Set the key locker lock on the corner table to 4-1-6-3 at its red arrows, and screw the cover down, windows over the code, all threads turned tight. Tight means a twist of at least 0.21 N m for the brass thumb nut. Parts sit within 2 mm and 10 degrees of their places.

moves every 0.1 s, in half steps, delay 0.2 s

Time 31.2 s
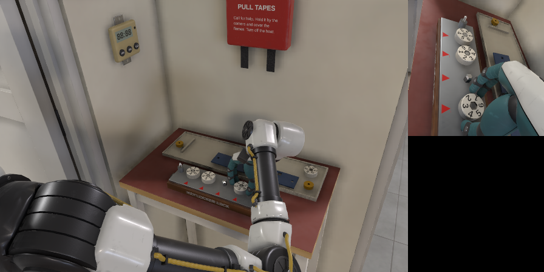C532 R521650422488599492445500584046t514516624i524576625m507578626r490542558l478541553e521622333

Rm499499499r500501504l500500503
R498490500r500500502l500500502
R498472498r500500502
R504454500502502498500
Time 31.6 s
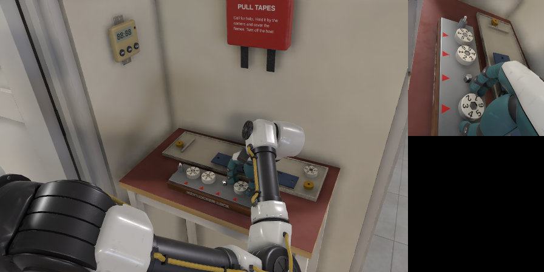C532 R521650422488599492445500584048t515515624i524578625m506578625r490542563l478540557e521622333

R531448512502516498500r500500501l501500501
R564452523502532496500r500499501
R591468533504546494500
R601486537503552492500r500499501
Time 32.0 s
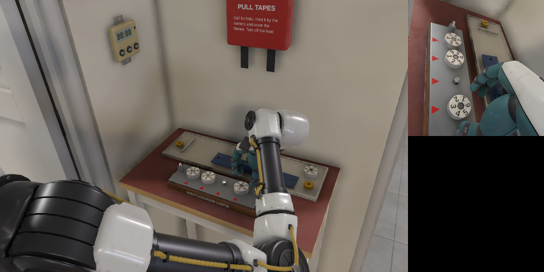C532 R525641424489599494452500588047t515515624i524578625m506578625r490541565l478539559e523619334

R605496538501552492500
R603498539501552492500
R603498541501554490500
R603498539501554490500
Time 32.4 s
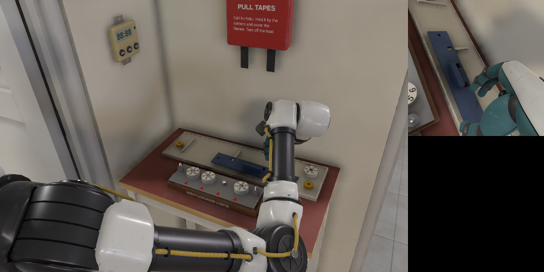C532 R545639432492600498482500598047t515515624i524578625m506578625r490540566l479539559e524616340

R597504537499550490500
R585512532499544490500
R552522520499528492500
R521528507500514494500
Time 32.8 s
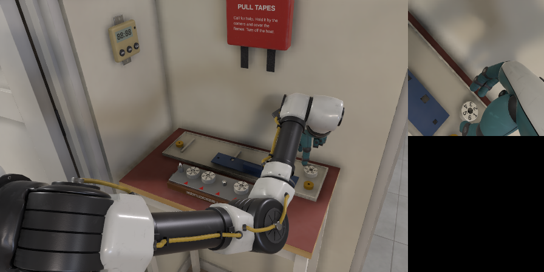C532 R569640441497600500524500597047t515515624i524578625m506578625r490540566l479539559e519612354

R504520500
hold
hold
hold
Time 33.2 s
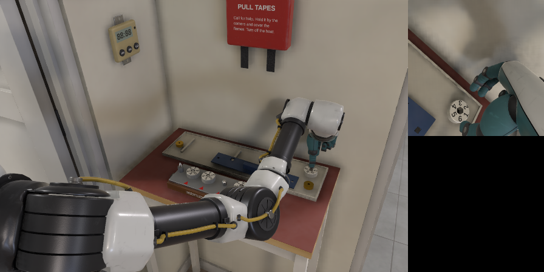C532 R575645443500600500534500594047t515515624i524578625m506578625r490540566l479539559e516611360

hold
hold
R498518496
R498538496
R496544498
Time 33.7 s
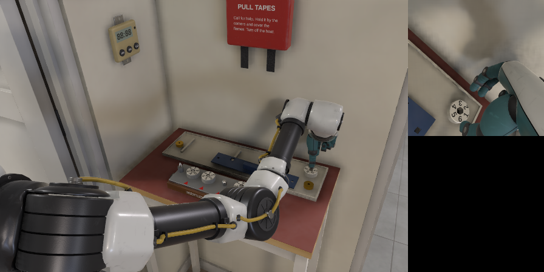C532 R575645443500600500534500594047t515515624i524578625m506578625r490540566l479539559e516611361

R498532498500500500500
R498522496
R498514496
hold
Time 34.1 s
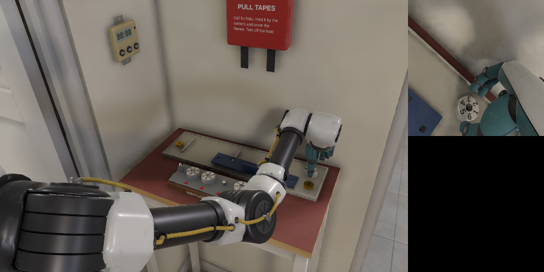C532 R575654443500600500534500594047t515515624i524578625m506578625r490540566l479539559e515613361

R496498498
hold
hold
Rt500506500i499494500m500495500
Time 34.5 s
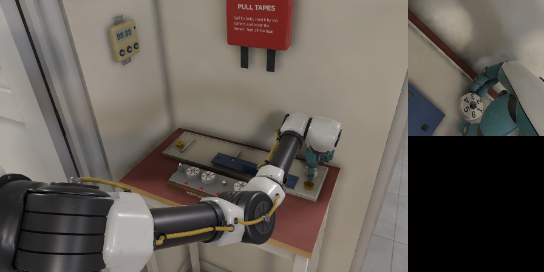C532 R575656443500600500534500594047t515515624i524578625m506578625r490540566l479539559e514613360

R498496498t500512500i499488500m500489500
Rt500512500i500488500m500489500
Rt500507500i500493500
Rt501507498i499498499m500500499r500500499
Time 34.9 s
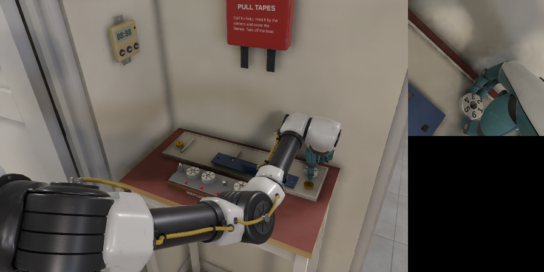C532 R575656443500600500534500594035t515521625i524571626m506571625r490540566l479539559e514613361

Rt502517496i499495498m500497498r500500497l500500497
Rt502523493i499491497m500493496
Rt502521494i499489497m500491497r500500497l501500497
Rt502522494i498486497m500488497r500500497l501501498
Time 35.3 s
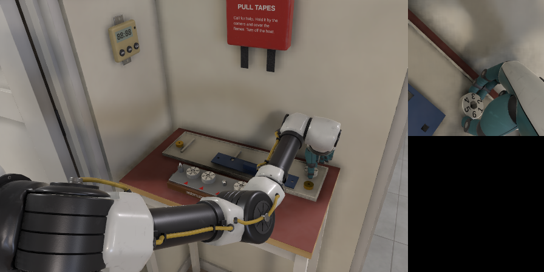C532 R575656443500600500534500594033t515523624i524572625m506571625r490540564l479540558e514613361

Rl501501498
Rr500500497l500500498
R498476496m500489496r500501497l500500498
R494450496
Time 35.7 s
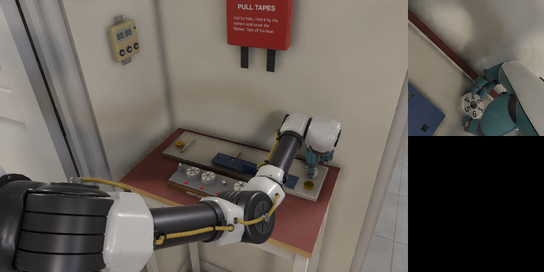C532 R575656443500600500534500594032t515523624i524571625m506570625r490540561l479540555e514613361

R477424494500506500500r500501498l500501498
R455414489500512500500
R424436481500518500500r500501498l500501498
R402466477500524500500
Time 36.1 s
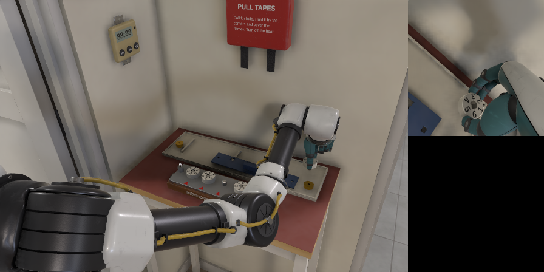C532 R572645443500600500536500593032t515523624i524571626m506570625r490541558l478541552e515613359

R388488474498528502500
R382496475498530502500r500501499
R382498475498530502500
R380498475500532502500
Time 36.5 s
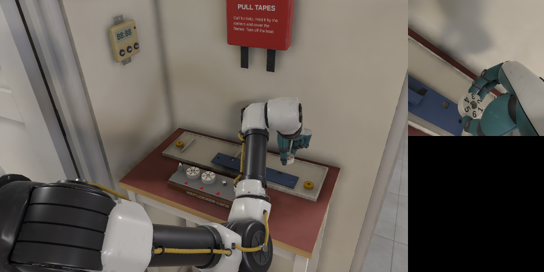C532 R552639438500600500552499585032t515523624i524571626m506570625r490542556l478541551e512624351

R382498475500532500500
R382500473498530500500
R388504474498528502500
R400514477498526502500
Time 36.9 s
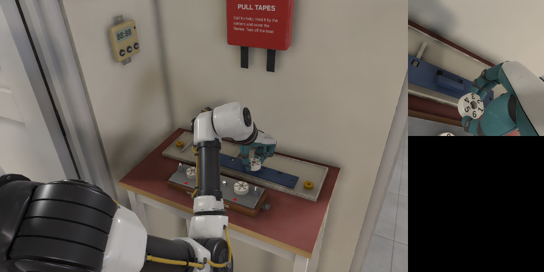C532 R527639433501600501570499571032t515523624i524571626m506570625r490542556l478541551e494636352

R431526485498518500500
R465530493498508500500
R488522497
hold
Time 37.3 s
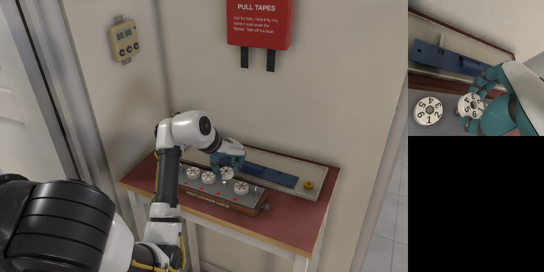C532 R510643429500600501581499559032t515523624i524571626m506570625r490542556l478541551e470643355

hold
R496496498
hold
hold
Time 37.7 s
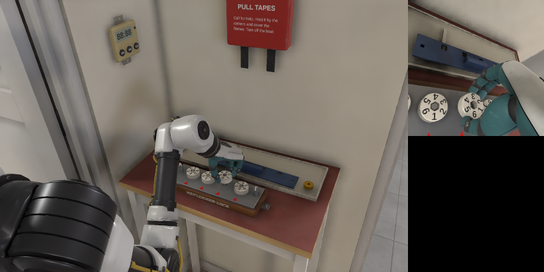C532 R510645429500600500581500559032t515523624i524571626m506570625r490542556l478541551e468644354

R498498498500502500500
R496502498500504498500
R494504498502506498500
R496506498
R498508498t503523494r499501500
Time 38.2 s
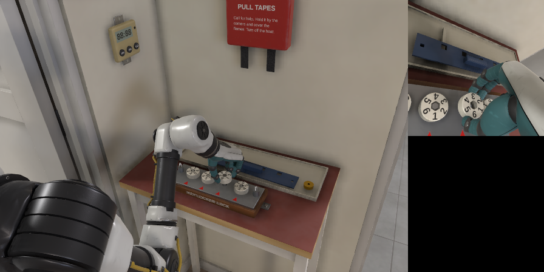C532 R509646429500600500582500558032t515523624i524571626m506570625r490542556l478541551e467644354

R498508498
R498506498
R498504498
R498506498
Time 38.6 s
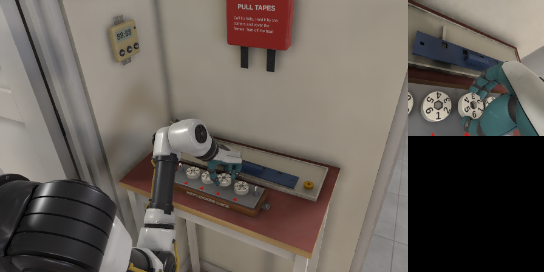C532 R509648429501600501583499556032t516523624i524571626m506570625r490543556l478541551e466645352

R498506498
R498504498
hold
hold
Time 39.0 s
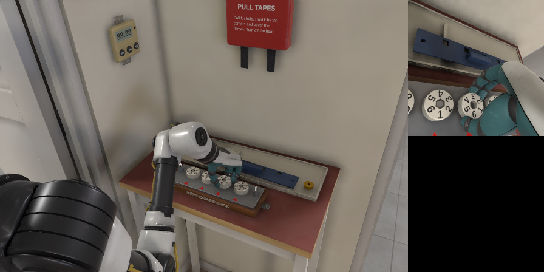C532 R509650429501600501583499556032t516523624i524571626m506570625r489543556l478541551e466645351

hold
Rt501513497i499493498m500494498
Rt500501500i500499500m500499500
Rt500498500i500502500m500502500
Rt500496500i500504500m500504500
Rt500494500i500507500m500507500r500499502l500499501
Rt500494500r500497503l500499504
Rt500497500i500503500r500498506l500499503
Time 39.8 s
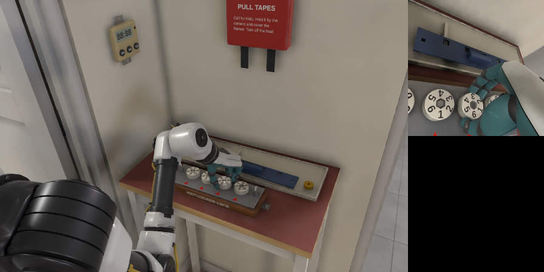C532 R509650428501600501583499556037t516520624i524573626m506572625r489543556l478541551e466645351

Rr500500504l501499505
Rr500500503
Rr500500502l500500503
R498486500r500500502l500500502
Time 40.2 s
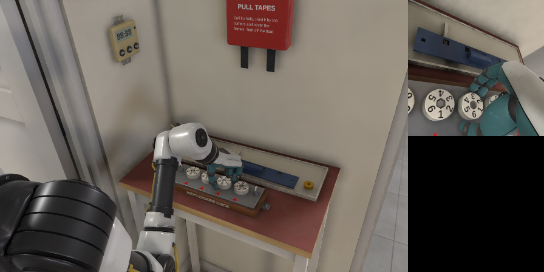C532 R509650428501600501583499556047t515515624i524578626m506578625r490541561l478540555e466645351

R498466498r500500502
R506450506500512502500r500500502l501500501
R524448520500536504500r500500502l501500501
R541458533502558504500
